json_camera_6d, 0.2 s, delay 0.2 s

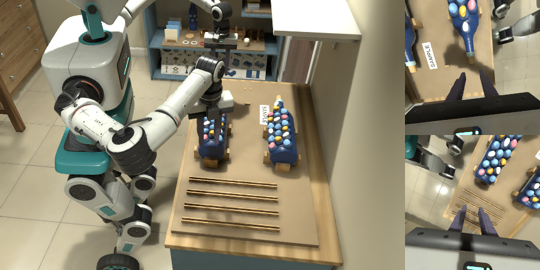R 20 17 1054, 0 72 69, 97 -17 17, 36. L 73 -268 1448, 0 73 69, -99 -7 8, 42. Base. Camera 988, 0 -72 -69
{"right": {"position": [0.020, 0.017, 1.054], "rotation": [-0.245, -0.671, 0.700, 0.970, -0.172, 0.175], "gripper": 0.036}, "left": {"position": [0.073, -0.268, 1.448], "rotation": [-0.112, 0.682, -0.722, -0.994, -0.075, 0.084], "gripper": 0.042}, "base": [0.000, 0.000, 0.000]}

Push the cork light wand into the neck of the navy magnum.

{"right": {"position": [0.020, 0.017, 1.054], "rotation": [-0.245, -0.671, 0.700, 0.970, -0.172, 0.175], "gripper": 0.036}, "left": {"position": [0.074, -0.290, 1.449], "rotation": [-0.112, 0.684, -0.720, -0.994, -0.077, 0.081], "gripper": 0.042}, "base": [0.000, 0.000, 0.000]}
